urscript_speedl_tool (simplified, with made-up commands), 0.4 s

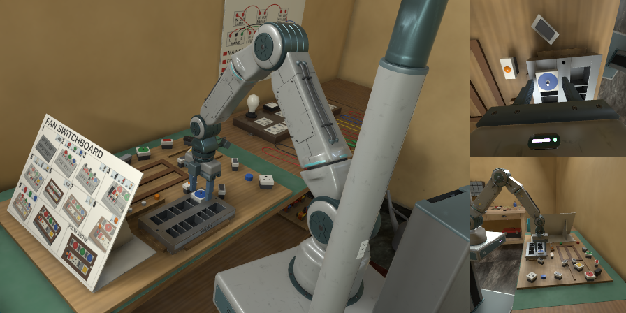R -35 686 1000, 0 100 -1, 75 -1 -67, 57. Base. Camera 1578, 5 48 87, 99 -10 0

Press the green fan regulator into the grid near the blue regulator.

speedl(in_tool([0.000, 0.001, -0.141, 0.00, 0.00, 0.00]), a=5)
rq_move(123)
set_base([0.000, 0.000, 0.000])
